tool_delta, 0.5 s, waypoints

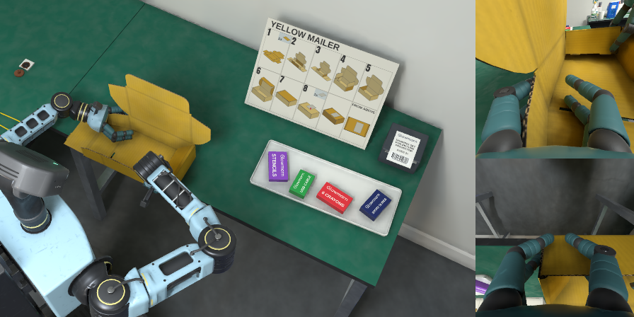R -147 1657 884, 12 96 24, -90 0 44, 15, tips 19 -8 130, 19 23 131, -19 37 131, -19 -26 131. L -269 1660 1098, 95 25 -18, -22 12 -97, 30, tips 19 23 131, 19 -23 131, -19 -23 131, -19 24 131. Base. Camera 1692, 4 86 51, 100 -4 0

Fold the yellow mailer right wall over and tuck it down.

R501493508500497500485t500516491i500470487m500468491r500531487 L490501504501499501485t500501500i500507498m500500500r500502501 B500500500
